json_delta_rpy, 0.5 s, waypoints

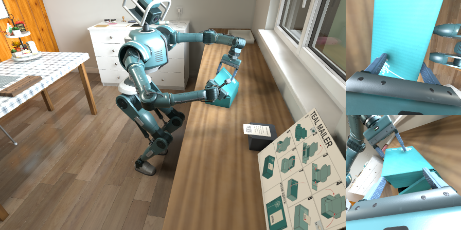R 523 -111 129, 2 96 -29, 84 -18 -51, 100. L 523 54 132, -26 -16 -95, -96 10 25, 86. Base. Camera 705 -1235 694, -32 76 -56, 93 37 -4

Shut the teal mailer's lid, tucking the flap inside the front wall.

{"right": {"position": {"x": 1.0, "y": 0.3, "z": 0.3}, "rotation": {"roll": 0.2, "pitch": 0.4, "yaw": -0.3}}, "left": {"position": {"x": 4.7, "y": -1.5, "z": -7.8}, "rotation": {"roll": 0.3, "pitch": 0.1, "yaw": 0.0}, "grip": 0.75}, "base": {"forward": -0.1, "left": 0.0, "turn_left": 0.0}}
